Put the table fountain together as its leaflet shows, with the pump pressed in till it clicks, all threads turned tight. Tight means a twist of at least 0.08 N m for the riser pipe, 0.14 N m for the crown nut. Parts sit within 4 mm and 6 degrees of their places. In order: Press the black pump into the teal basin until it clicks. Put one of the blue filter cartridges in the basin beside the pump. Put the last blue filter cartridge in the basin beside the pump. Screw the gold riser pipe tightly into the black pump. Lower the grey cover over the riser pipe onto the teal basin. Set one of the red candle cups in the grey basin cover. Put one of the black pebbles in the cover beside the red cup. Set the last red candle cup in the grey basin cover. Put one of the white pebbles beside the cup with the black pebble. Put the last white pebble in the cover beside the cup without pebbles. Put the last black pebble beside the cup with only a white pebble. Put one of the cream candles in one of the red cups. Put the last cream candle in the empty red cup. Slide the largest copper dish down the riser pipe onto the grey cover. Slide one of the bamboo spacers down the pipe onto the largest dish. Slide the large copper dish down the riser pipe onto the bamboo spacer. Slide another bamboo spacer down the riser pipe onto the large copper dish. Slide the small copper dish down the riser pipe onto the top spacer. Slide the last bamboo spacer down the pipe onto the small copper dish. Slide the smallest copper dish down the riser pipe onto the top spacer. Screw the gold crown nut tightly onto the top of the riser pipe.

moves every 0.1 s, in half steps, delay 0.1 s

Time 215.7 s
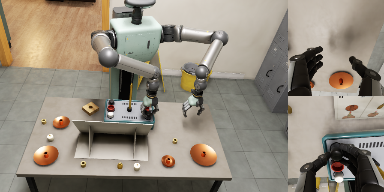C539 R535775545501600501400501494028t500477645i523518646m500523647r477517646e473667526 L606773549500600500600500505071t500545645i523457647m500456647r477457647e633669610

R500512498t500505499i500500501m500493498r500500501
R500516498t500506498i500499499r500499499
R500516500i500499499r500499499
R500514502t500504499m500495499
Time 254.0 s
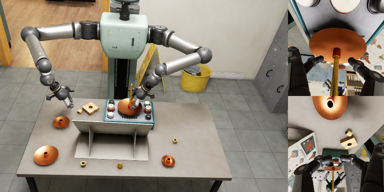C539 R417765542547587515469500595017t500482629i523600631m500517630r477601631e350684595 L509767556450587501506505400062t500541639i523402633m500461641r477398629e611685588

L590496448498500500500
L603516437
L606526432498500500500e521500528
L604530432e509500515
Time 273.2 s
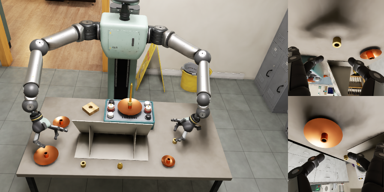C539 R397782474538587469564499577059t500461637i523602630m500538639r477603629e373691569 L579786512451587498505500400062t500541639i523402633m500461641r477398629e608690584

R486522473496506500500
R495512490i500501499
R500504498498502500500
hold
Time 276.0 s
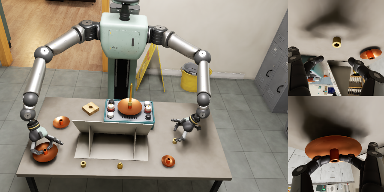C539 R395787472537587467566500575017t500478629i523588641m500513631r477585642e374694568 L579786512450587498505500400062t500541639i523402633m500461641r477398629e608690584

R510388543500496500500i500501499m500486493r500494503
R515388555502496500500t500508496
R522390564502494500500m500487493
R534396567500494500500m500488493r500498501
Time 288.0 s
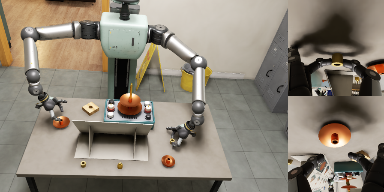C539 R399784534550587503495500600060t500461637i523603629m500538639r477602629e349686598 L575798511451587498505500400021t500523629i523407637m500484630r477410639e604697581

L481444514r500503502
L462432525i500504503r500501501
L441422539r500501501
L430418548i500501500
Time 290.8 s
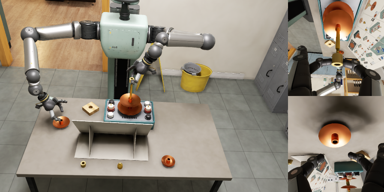C539 R399784535550587503495500600060t500461637i523603629m500538639r477602629e349686598 L504724557450586497506500400021t500523629i523416643m500484630r477418644e609666590

L500516502
L500510502
hold
hold
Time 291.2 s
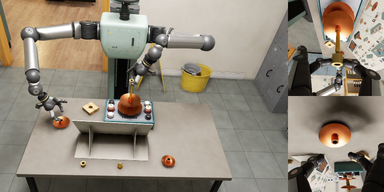C539 R399784535550587503495500600060t500461637i523603629m500538639r477602629e349686598 L504726557450586497506500400021t500523629i523416643m500484630r477418644e609667589

R502526502t500501498m500498497 L502510502t500492496m500511495
R502548502t500505494m500495493 L502518502
R500552502t500508492m500492492 L500526502m500512495
R500544502t500510494m500490495 L500534502
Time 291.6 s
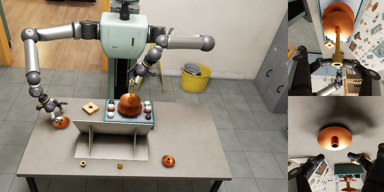C539 R400791535550587503494499600053t500464634i523603629m500534634r477602629e350688596 L504728557450586497506500400021t500523629i523416643m500484630r477418644e609669589

R500538502t500508497m500490498 L500562502e501524494
R500530502m500489500 L500590502t500494497m500508497e501538490
R500522502t500504500m500489500e502518500 L500598502t500496499m500504499e497546486
R500512502t500504501m500495500e498518502 L500590504i500494496r500499499e497544488
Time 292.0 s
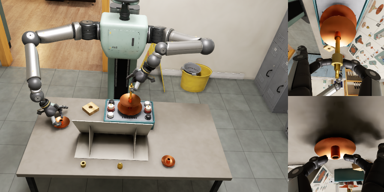C539 R400798535550587503494499600032t500473628i523603629m500522631r477602629e351692594 L504744557450587498506501400021t500523629i523416643m500484631r477418644e609676587

R500506502t500507501m500495500 L500562504t500497498
R500502500t500509501m500496500 L500534502t500496498i500494496m500506497
Rt500499500m500498499 L500516502m500507497r500501500
Rt500500498i500497502m500495497r500498502 L500510502t500497499m500505498r500502501
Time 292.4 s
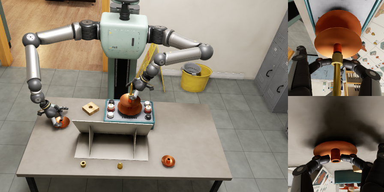C539 R400799535550587503494500600020t500479630i523603629m500517631r477602629e351693594 L504755557450587497506500400022t500523628i523414642m500484631r477417643e609681586

Rt500502497i500494505m500491495r500495504
Rt500505496i500494505m500489494r500494505
Rt500505497i500494505r500494505 Lt500496498m500507497r500502501
Rt500508497i500494505m500489495r500494505 Lt500495498i500497498m500508497r500502501
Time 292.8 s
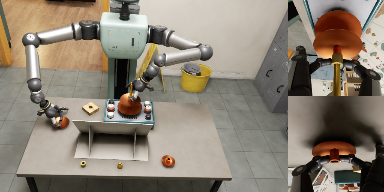C539 R399799535550587503495500600017t500478628i523598633m500513629r477598633e351693594 L504756557450587497506500400022t500523628i523414642m500484631r477419644e609681586

R500496502i500493505m500489496r500493505 Lt500497499i500498499m500505498
R500484502r500493504 Lt500499500i500499499m500502500r500499500
R504468502i500493504m500488495r500493504 L502500502t500501500i500499500m500499500
R516450505i500493504m500488494r500493504
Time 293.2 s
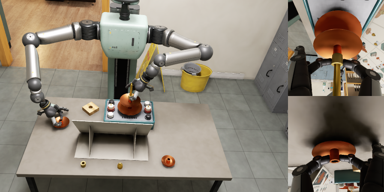C539 R399797535550587503495499600017t500479628i523591638m500513630r477589639e350692596 L504756557450587497506500400022t500524629i523413641m500484631r477419644e609681586

R535438509i500493504r500493504 L504498502t500501500i500501501m500499500
R562430515i500493504r500493504 L510486503t500501500i500501501m500499500
R584426521i500494503r500493503 L518474502t500503500i500499499m500497500r500499499
R594424524i500494503 L538472497500500496500t500507500i500494496m500491499r500492495
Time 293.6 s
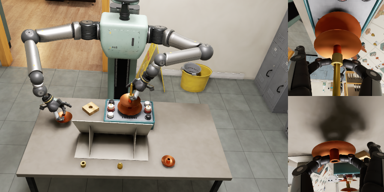C539 R409783537550587503495500600017t500479628i523583642m500513630r477582643e349688599 L506753557450587497506500400025t500525629i523414642m500482631r477419644e610680588

R598422523e505474490 L561480489501500492500t500509500i500490493m500489499r500486491
R600424523 L586502476501500486500t500510505i500492494m500488501r500484489
R598424523 L607526466500500482500t500511509i500490492m500488506r500488491
R598426523 L617538461502500476500t500508509m500490508r500492493
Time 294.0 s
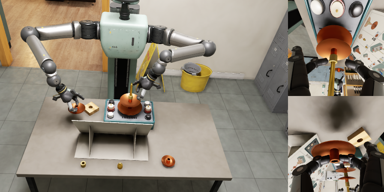C539 R430767541549587502495500600017t500479628i523579644m500513630r477577645e350683595 L521751554457590498506500400046t500534631i523408638m500470632r477405635e615678595

R600424523 L619542459501500472500t500503505i500493494r500495496e503494508
R600424523e532464457 L617544459501500470500t500500501e500492500
R598424523e538456454 L617542459501500470500t500499499i500495496r500498499e498492496
R598424523e544454454 L617542459499500470500e493480491
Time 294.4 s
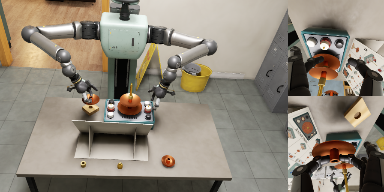C539 R451750546549587502495500600017t500479628i523579645m500513630r477577645e357676587 L547760545475597499506501400060t500539638i523405636m500462639r477398629e616677596

R599424525e550456451 L617542459499500472500i500496497e489482489
R599424525e556456451 L609540462500500476500t500501499i500496496
R599424525e566452452 L601538465500500478500i500496497
R598426523e569448458 L578532473501500484500
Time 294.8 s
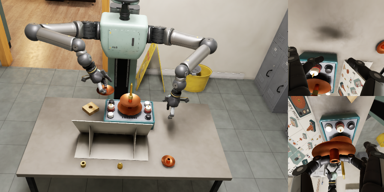C539 R473734551549587502495500600017t500479628i523579645m500513630r477577645e370666576 L572769536493600500505501400060t500539637i523400632m500462639r477398630e615676595

R598426523e575448461 L553524483499500490500
R599430525e581450465 L526512494
R599436525e584452468 L508504497498500496500
R582466521e572468473
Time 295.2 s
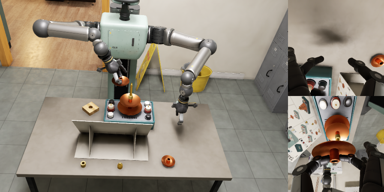C539 R494718555549587503495500600017t500479628i523579645m500513630r477577645e387654568 L582773533499600500505500400061t500540637i523398629m500462639r477398630e614676594

R560496515e554488479
R531524509e529508483
R509538505t500507497i500499501m500488492e507518487
R498530502
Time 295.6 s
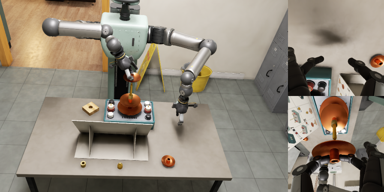C539 R506718558550587503495500600017t500479628i523579645m500513630r477577645e395654564 L582773533500600500505500400061t500540637i523398629m500462639r477398630e614676594

hold
hold
hold
hold
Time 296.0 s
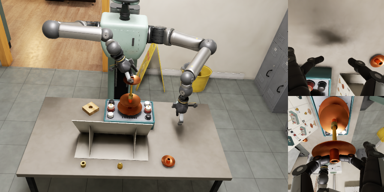C539 R506721558550587503495500600017t500479628i523578645m500513630r477577645e395655564 L582773533500600500505500400061t500540637i523398629m500462639r477398630e614676594

L498500502
R496500502 L496500502
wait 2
L498500502
hold
R498502502
R498506502504500502500
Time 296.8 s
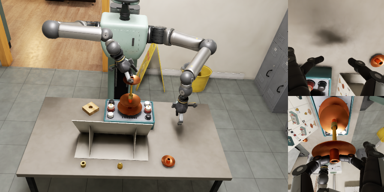C539 R505721558550587503495500600017t500479628i523578645m500513630r477577645e395655564 L581773533500600500505500400061t500540637i523398629m500462639r477398630e614676594

R498510502506500501500
R500512502504500502500
R498514502
R498514502
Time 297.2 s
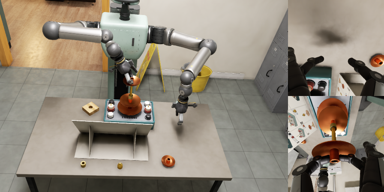C539 R505724558549587505495497600017t500479628i523578645m500513630r477577645e396657563 L581773533500600500505500400061t500540637i523398629m500462639r477398630e614676594

R498514502
R498510504
hold
hold
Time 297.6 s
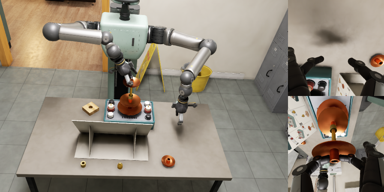C539 R505725558549587505495497600017t500479628i523578645m500513630r477577645e396658563 L581773533500600500505500400061t500540637i523398629m500462639r477398630e614676594

hold
R500508502
R500516502
R498524502
R498532502
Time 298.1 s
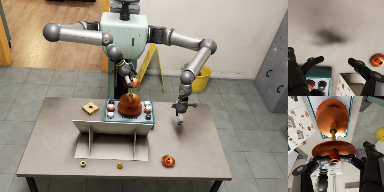C539 R505729558549587505495497600017t500479628i523578645m500513630r477577645e396659562 L582773533500600500505500400061t500540637i523398629m500462639r477398630e614676594

R498550502
R498566502
R498568500e503534488
R498564502e505530490
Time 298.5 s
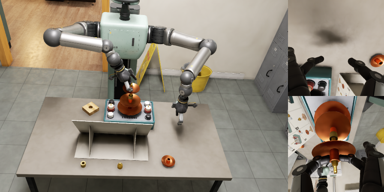C539 R505741558549587506495497600017t500479628i523578645m500513630r477577645e397666559 L581773533500600500505500400061t500540637i523398629m500462639r477398630e614676594

R498546502e501524492
R498528502e502516496
R498514502
R498508502
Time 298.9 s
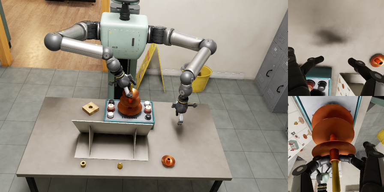C539 R505748558549587505495497600017t500479628i523578645m500513630r477577645e397670558 L581773533500600500505500400061t500540637i523398629m500462639r477398630e614676594

hold
hold
Rt500505499m500490495 L487498491
Rt500502500m500496499 L472494480
R496502500t500499500m500500501 L450496462
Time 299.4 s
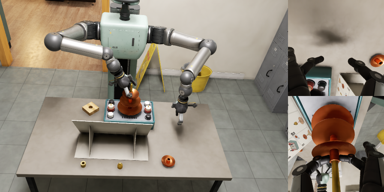C539 R505748558549587505495497600017t500478629i523578645m500513630r477577645e397670558 L580773532500600500505500400061t500540637i523398629m500462639r477398630e612676591

R496498500m500501500 L435500448
R490488501t500499499 L431502446
R482476500t500499499m500501499 L438502453
R466472503t500497500i500503499m500503499r500503499 L453502466
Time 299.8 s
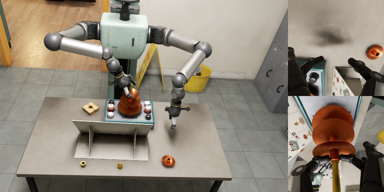C539 R503745558549587505495497600020t500477628i523578645m500515630r477577645e395669559 L565772519500600500505500400061t500540637i523398629m500462639r477398630e601676579

R446482505t500494500i500510495m500509499r500510495 L468504477
R420514507t500492501i500514492m500512500r500514493 L483504487
R403546511t500490503i500513492m500513501r500514492e412526544
R393562512t500489507i500512492m500512504r500513492
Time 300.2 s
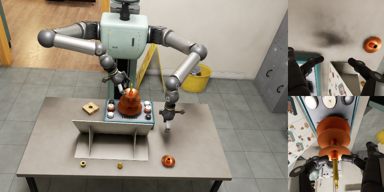C539 R490746558549587505495497600035t500471629i523588640m500524630r477588640e380671566 L561773516500600500505500400061t500540637i523398629m500462639r477398630e597676575

R391564514t500488511i500510492m500512509r500511492
R395562513t500490510i500508493m500510509r500508494
R409556512t500495505i500504497
R430544508t500500501i500502498r500502498
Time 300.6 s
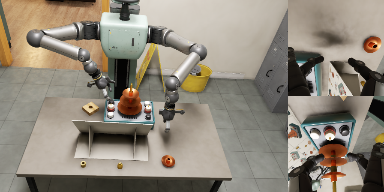C539 R468759561549587505495497600062t500458639i523598634m500539639r477601631e361680580 L561773516500600500505500400061t500540637i523398629m500462639r477398630e597676576

R452534506t500500499i500504496m500500501
R476518504t500502498i500503497r500502498
R494508503r500503497
Rt500501499
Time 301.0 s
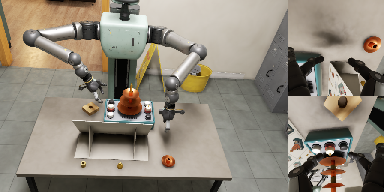C539 R459765562549587505494497600063t500458640i523601630m500540640r477600631e357683585 L561773516500600500505500400061t500540637i523398629m500462639r477398630e597676576

hold
hold
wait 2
R502500500
hold
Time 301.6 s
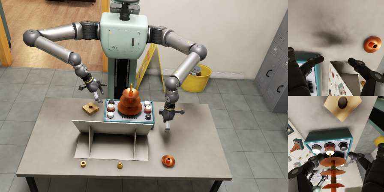C539 R459765562549587505495497600062t500459639i523602629m500539641r477600631e357683585 L561773516500600500505500400061t500540637i523398629m500462639r477398630e597676576

hold
hold
B503498504
B510493517
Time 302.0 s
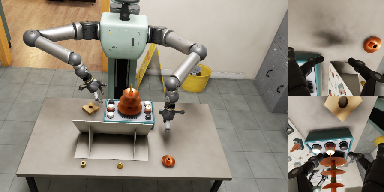C539 R460764561549587506494497600062t500459639i523602629m500539641r477600631e358683584 L562773516500600499506499400061t500540637i523398629m500462639r477398630e597676576

B521487534
B532481549
B540477559
B542476564
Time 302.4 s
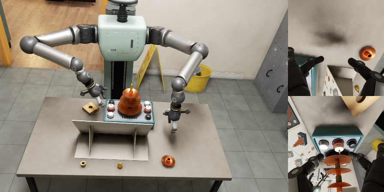C539 R466765546548587512481497598062t500459639i523602629m500539641r477600631e362683555 L573773514500600500519500402061t500540637i523398629m500462639r477398630e600676578

B542476565
B538478559
R499500504 B530483547
B521488533
